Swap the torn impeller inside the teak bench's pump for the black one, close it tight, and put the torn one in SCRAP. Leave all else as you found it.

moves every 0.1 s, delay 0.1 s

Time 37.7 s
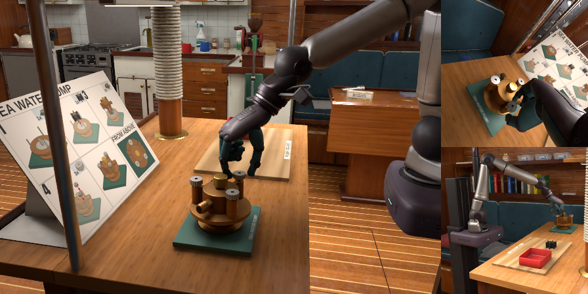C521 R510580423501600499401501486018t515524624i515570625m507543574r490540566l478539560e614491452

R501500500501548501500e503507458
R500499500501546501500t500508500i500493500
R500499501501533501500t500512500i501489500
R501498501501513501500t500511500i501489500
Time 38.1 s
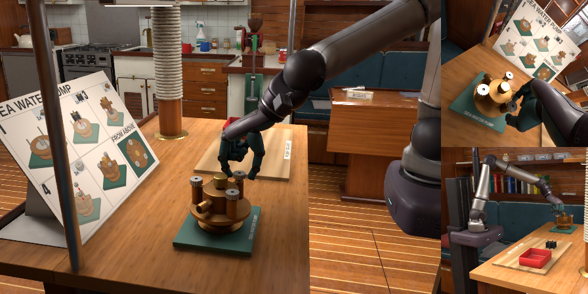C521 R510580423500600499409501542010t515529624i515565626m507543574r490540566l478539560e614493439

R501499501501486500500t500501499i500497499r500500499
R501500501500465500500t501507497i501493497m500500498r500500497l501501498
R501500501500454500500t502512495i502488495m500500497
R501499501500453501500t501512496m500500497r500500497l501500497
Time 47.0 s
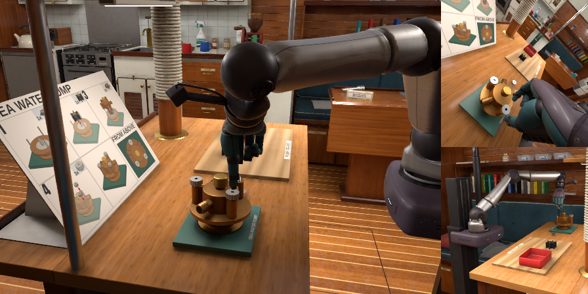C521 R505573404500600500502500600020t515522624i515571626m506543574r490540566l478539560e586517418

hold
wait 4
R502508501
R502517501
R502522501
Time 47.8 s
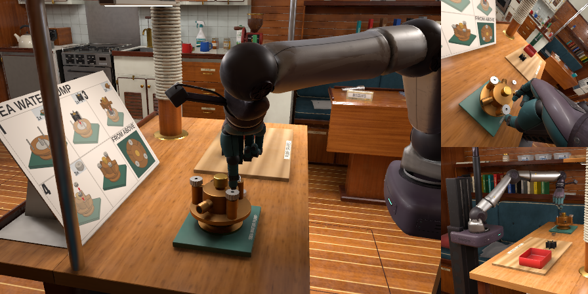C521 R505574404500600500502500600020t515522624i515571626m506543574r490540566l478539560e586517418

R502520501
R502513501
hold
hold
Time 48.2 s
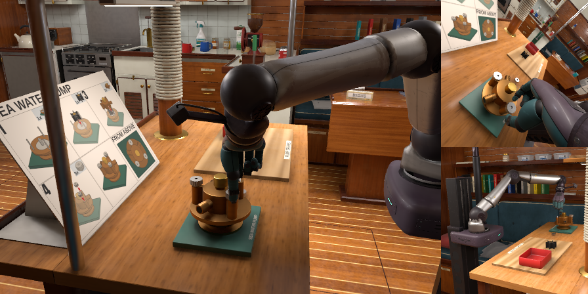C521 R506581404500600500502500600020t515522624i515571626m506543574r490540566l478539560e586518417

hold
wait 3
Rt500512500i500487500
hold
Rt500511500i500492500
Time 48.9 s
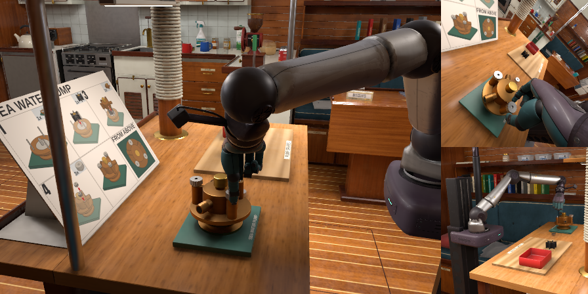C521 R506581404500600500502500600010t515529625i515564627m506543574r490540566l478539560e586518417

Rt501503499i501494498
R501500500t501509497i502488496m500500498r500500498l501500498
Rt502515495i503482494m500500497r500500497
Rt502517495i503482494m500500497r500500497l501500497
Rt502516495m500500497r500500497
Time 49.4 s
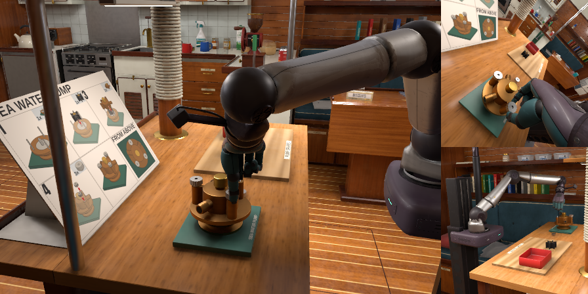C521 R506581404500600500502500600009t515529625i515563626m506544572r490540564l479539558e586518417

R501499501499487500500m500500497r500500497l501500498
R501499501499464500500m500500497r500500497l501500498
R501499501500443501500m500500497r500500497l500500498
R501499501500432501500
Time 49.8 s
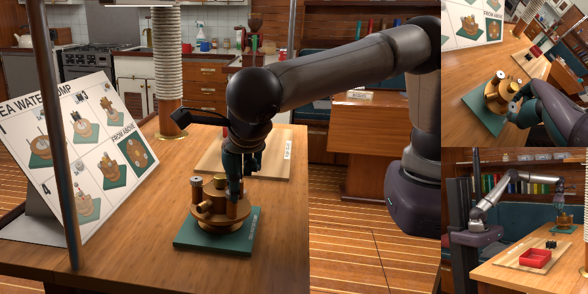C521 R505581404501600499469501595009t515530624i515563626m506544568r490540560l479539555e593510420

R501499501500428501500m500500497r500501497l500500498
R501499501500427500500
R501499500500431501500t501515495m500500497l500501498
R502499500499437501500
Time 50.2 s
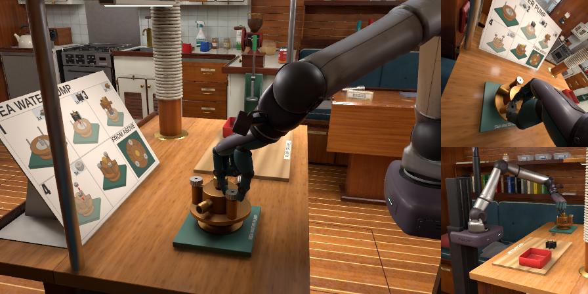C521 R505581404501600500413501548009t516530624i515563626m506544565r490541557l479539553e604497436

R502499500499443501500m500501498r500501499l500501499
R502499500499447500500
R501500500499449500500
R501500500499451500500r499501499l500501499
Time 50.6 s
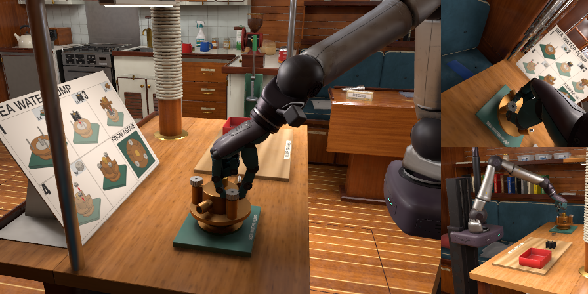C521 R505581404501600501403501475009t516531624i515564626m507545563r490542556l478541551e603494451

R501500501499450500500
R502500500499449500500
R501499500499446499500
R502499500498439499500
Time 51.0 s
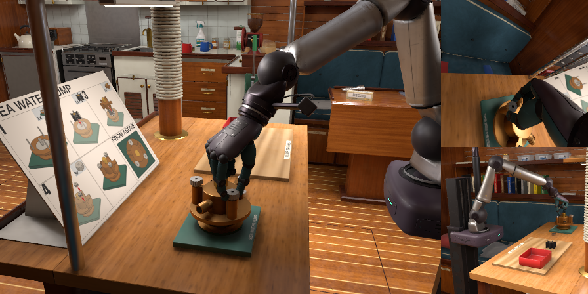C521 R505581404499600502429501430009t516530624i515563626m507545563r490542556l478542551e593497467

R501499500498433498500
R501499501498429498500
R501499501499427498500
R502499501499427499500
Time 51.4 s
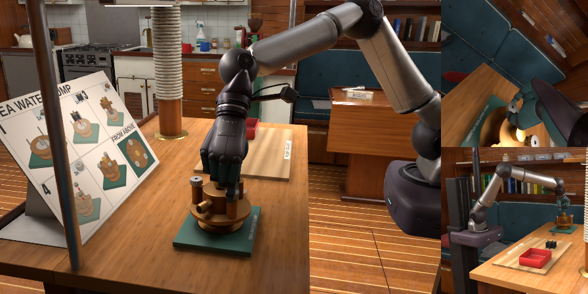C521 R505581404499600501499501400009t515529624i515562626m507545563r490542556l478542551e573514477

R502499501500432499500t500511497i502488496
R502500502500452498500t499503499i500497499
R502500502500479498500t500499500i500501500
R501499502500517499500t499497500i499504500
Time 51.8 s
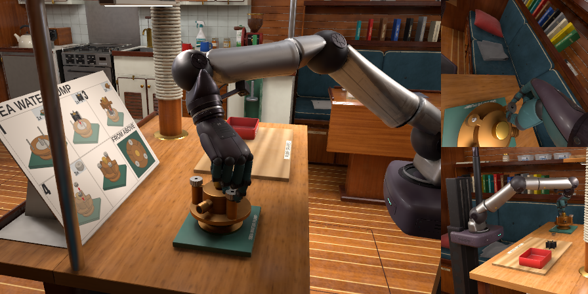C521 R505581403499600499565500424011t516528624i515563626m507545563r490542556l478542551e559528468

R501498502500546500500t500495500i500506500m500500501
R501497503501565500500t500494500i500507500m500500502r500498503l500499501
R502497503500572499500t500498500i500504500m500499507r500498506l501498505
R501497502499574500500m500500506r500499505l501499504
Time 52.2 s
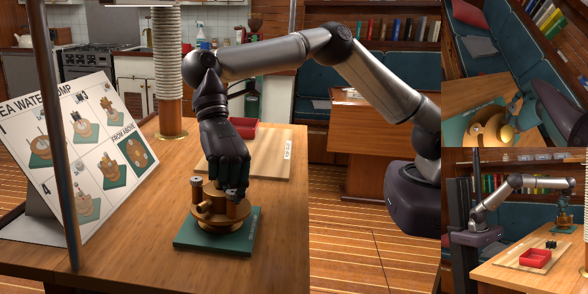C521 R505581404500600501521501402020t516523624i515570626m507545564r490541557l478541551e572514477

R501496502499573500500m500500506r500500503l501499506
R501497502499568501500m500500505r500500502
R501498502499563501500m500499504r500500502l500499504
R500498502499557501500m500500502r500500502l500500502
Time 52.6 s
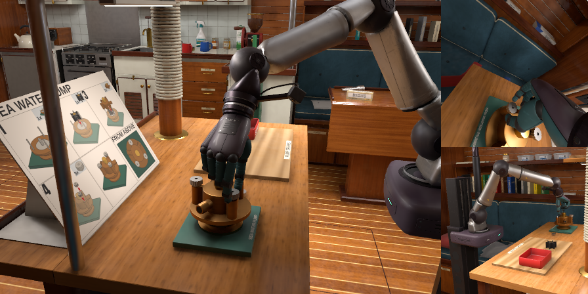C521 R506580404501600501442501419019t516523624i515571626m507544573r490540562l479539558e592498468

R500497502499553501500r500500502
R501496502500551501500r500500502
R501496501500551501500r500500502
R501496501500552502500
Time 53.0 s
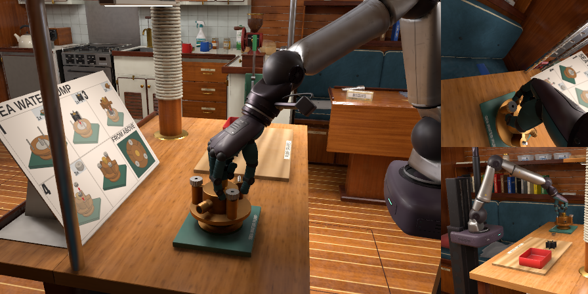C521 R506580404502600500405502468019t516523624i515571626m507544574r490540565l478539560e603494452

R500497501501554502500
R500497501501560501500
R500498500501566501500
R500499500501571501500
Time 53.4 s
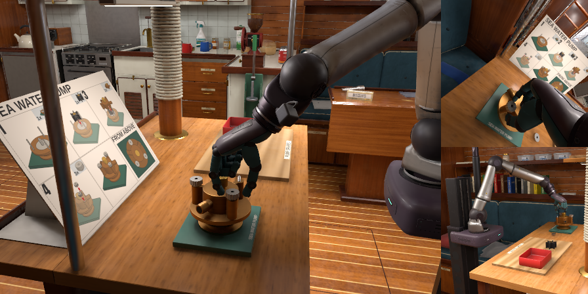C521 R506580404501600499405502532019t516523624i515571626m507544574r490540566l478539560e604497437

R501500500501573501500
R501501500501574501500
R502502500501572500500t500503500i500495499
R502502501501556500500t499511500i500489500
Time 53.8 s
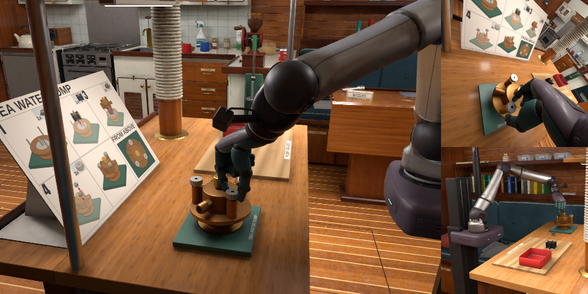C521 R505580404500600499462501593018t516523624i515568626m507544574r490540566l478539560e593511420

R501501501501532499500t500511500
R502499500500495500500t500509500i501494500
R501499501500462500500t501503499i501494498e524471517
R502499501500439500500t502509496i502488495m500500497r500500497l501500498
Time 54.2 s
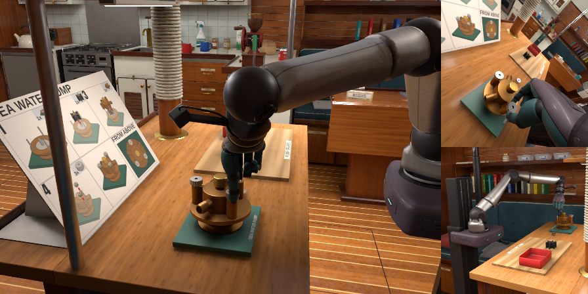C521 R505581404500600500490500600010t515529625i515564627m507544574r490540566l478539560e590513419

R501499501500430500500t502515494i503482493
R501499500500427500500t501516495i503485495m500500497r500500497l501500497
R502499500500427501500t500517495i503484495m500500497r500500497
R502499500500432501500m500500497l501500498
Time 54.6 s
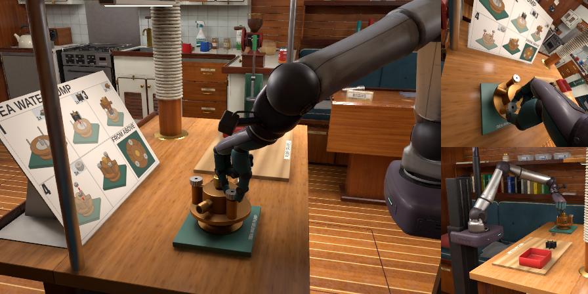C521 R505581404501600500421501562009t516529624i516562625m507544570r490540563l479539557e602499434

R502499500500438501500m500500497r500500497l500500498
R502499500499444501500
R502499501499447501500t500514496m500500497r500501497l500500498
R502499501499450501500
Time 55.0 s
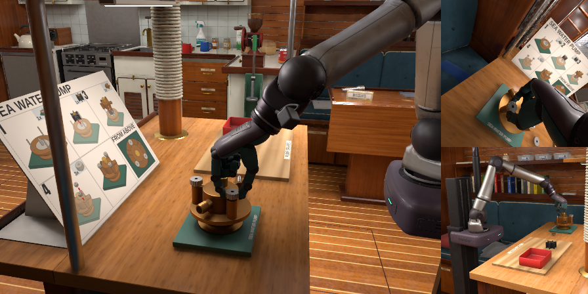C521 R505581404501600501401501485009t515530624i516563626m507544567r490540559l479539554e604494449

R501499501499450500500m500500497r500501498l501501498
R501500501499449500500
R501499501499448500500
R501499501499444500500m500501499r500501499l500501499
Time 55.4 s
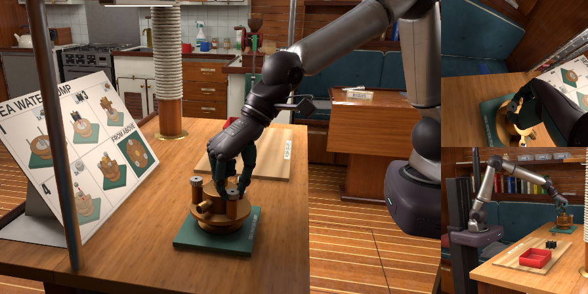C521 R505581404500600501422501438009t515530624i516563626m507544564r490541557l479540552e595496465

R501499500499437499500
R501499500498431499500
R501499501498428499500t502514496r499501499l500501499
R501499501499427499500
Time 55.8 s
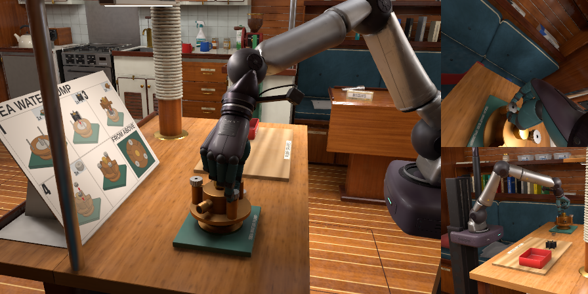C521 R505581404499600501484501401010t515529624i516562626m507545563r490542557l479541552e576510478

R501499501499427499500
R501499501500437499500t501509498i501491497
R501500502500458498500t499501500i500499500
R502499502500479499500t499498500i500502500
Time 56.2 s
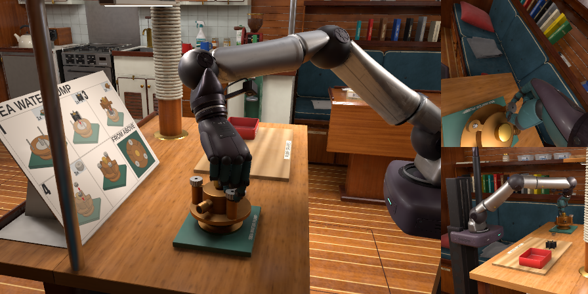C521 R505581403499600499561500420010t516529624i516563626m507545563r490543556l478542551e560528469

Rt498496500i500504500
Rt499494500i500507500m500500502r500500502l500499502
R501500501t499496500i499506500m500499506r500500504l500499503
Rt500499500i499503500r500499503l500499503
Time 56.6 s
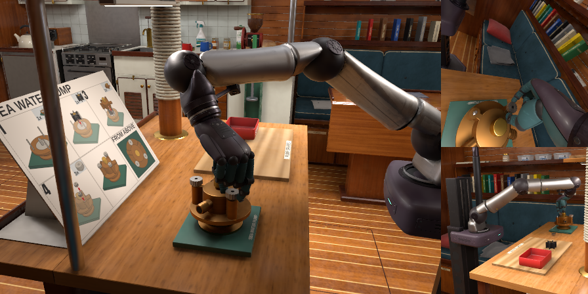C521 R505581404500600499569500428018t515524624i516569626m507545564r490543557l478541552e559529467

Rm499500506r500498506l501498505
R501499501501511500500m499500505r500499504l500499503
R501499501500534500500m500500502r500501503l500500503
R501498502500555500500m500500502r500500502l501500502
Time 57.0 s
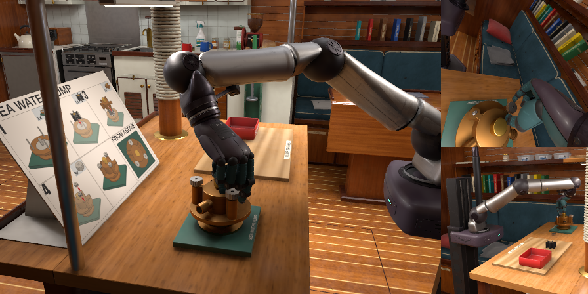C521 R505581403500600500564500423019t515523624i515571626m506544572r490541563l478540557e561527470

R502496502500568500500m500500502l501499502
R502496503500572500500l501500501
R502496502499574501500r500499501l500500501
R501497502499571501500m500500501
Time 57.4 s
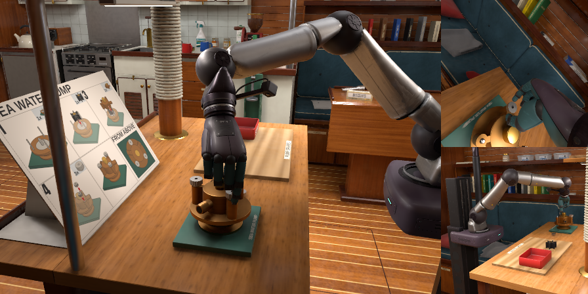C521 R505580404501600501482501402018t515524624i515571626m506544574r490541565l479539559e579508477

R501497502499566501500
R501498501499560501500r500500501
R501497501500555502500
R502497501500552502500
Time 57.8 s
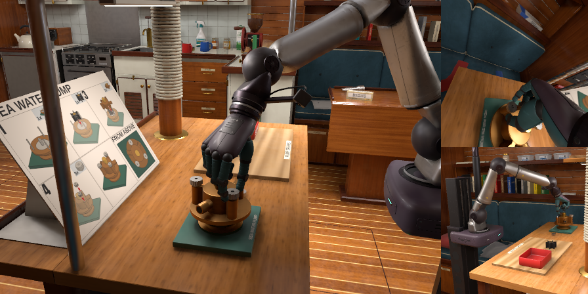C521 R505580404502600500420502440018t515524624i515571626m506544574r490540566l478539560e597495463

R501496501500550502500
R501497501500551501500
R501497501500552501500
R501497500501555501500
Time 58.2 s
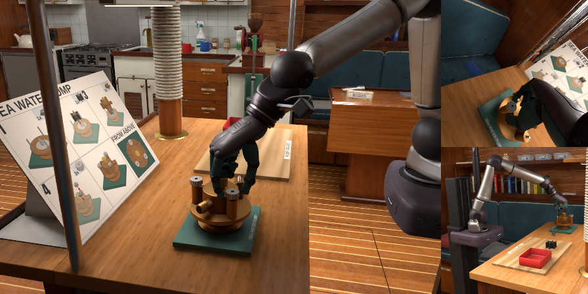C521 R506580404502600499401502488018t515524624i515571626m506544574r490540566l478539560e605494447

R500497500501561501500
R500498500501567501500
R501499500501572501500
R502501500502573501500
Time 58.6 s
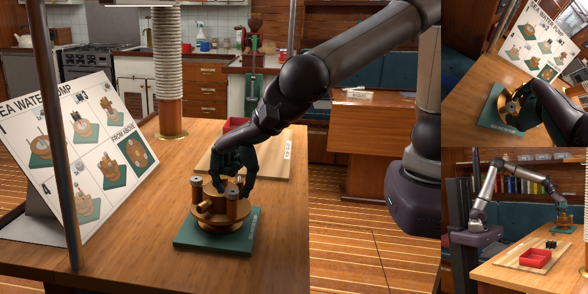C521 R505580404501600498418502557018t515524624i515571626m506544574r490540566l478539560e601500431

R502502499502573500500
R503503500501568499500t500507500i500491500
R502502501501549499500t500512500i500491500
R502501501500521499500t500511500i500492499
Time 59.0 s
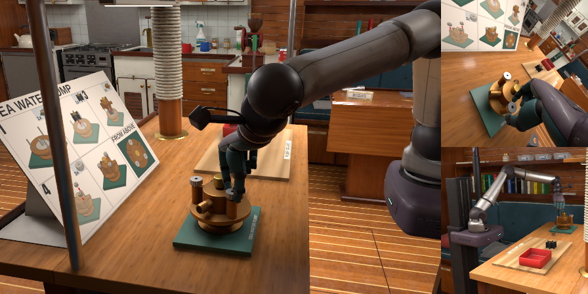C521 R505581404499600499487501599013t515527625i515565626m506544574r490540566l478539560e588515418

R502499501500484500500t501503499i501494498
R502499501500454500500t502508496i502489496m500500498r500500498l501500498e530465522
R503499501500435500500t502515495i503483495m500500497r500500497
R502499500501429500500t501517495i503484495m500500497r500500497l501500497
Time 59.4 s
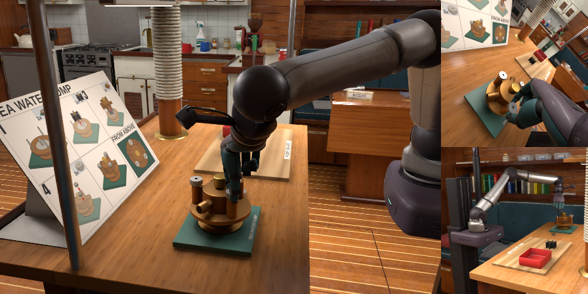C521 R505581404500600499468501595011t516528624i515563625m506544573r490540565l479539559e595508423

R502499500500427501500m500500497r500500497
R502499500500428501500m500500497r500500497l501500498
R502499500500433501500m500500497r500500497l500500498
R502499500500439501500i501484494m500500497r500500497l500500498
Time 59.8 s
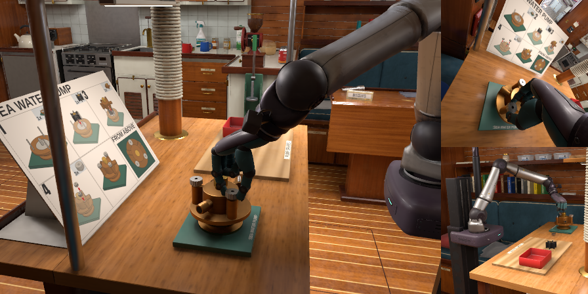C521 R505581404501600500408501538010t516529624i516563626m506544569r490540561l479539556e604496440

R502499500500445501500
R502499501499448500500i502483494m500500497r500501497l500501498
R502499501499450500500
R501500502499450500500t500514496m500500497l500501498
